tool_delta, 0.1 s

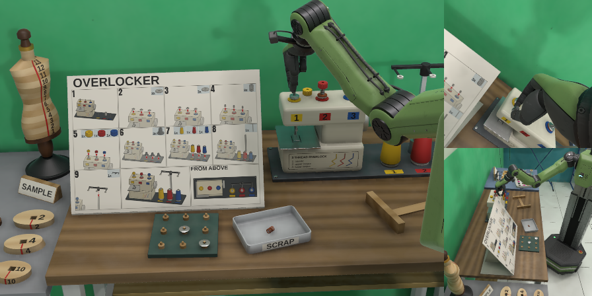R 156 592 1379, 0 100 -1, -9 1 100, 1, tips 16 35 124, 16 57 125, 7 45 62, -10 43 56. Base. Camera 856, -1 48 87, 100 3 0

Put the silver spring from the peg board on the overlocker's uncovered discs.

R493546493499500499499t501507498i501493498m500499501r500500500
